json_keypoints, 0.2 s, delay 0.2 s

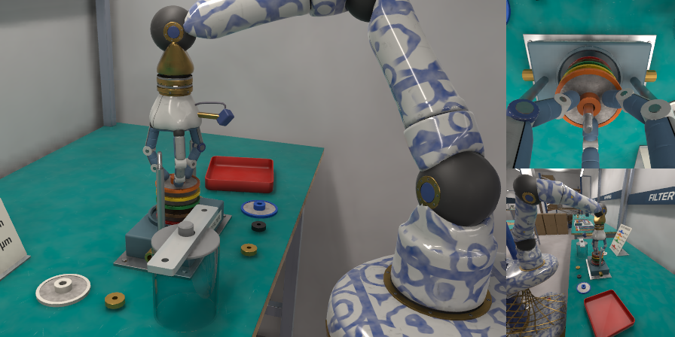R 479 -190 134, -1 0 -100, 72 69 -1, 29, tips 0 -22 147, 20 11 147, -19 11 147. Base. Camera 393 639 475, -6 -93 -36, -100 4 5
{"arm": {"points": [479.7, -190.1, 254.4, 461.3, -206.9, 134.5, 496.5, -173.4, 134.2], "thumb": [0.0, -22.0, 146.9], "index": [19.6, 11.3, 146.7], "middle": [-19.3, 11.0, 146.7]}, "base": [0.0, 0.0, 0.000]}

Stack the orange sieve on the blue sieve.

{"arm": {"points": [478.9, -190.2, 253.4, 468.7, -199.4, 133.4, 487.8, -181.1, 133.3], "thumb": [0.0, -12.6, 142.7], "index": [8.0, 5.1, 141.4], "middle": [-7.8, 4.7, 141.4]}, "base": [-0.1, 0.0, 0.000]}
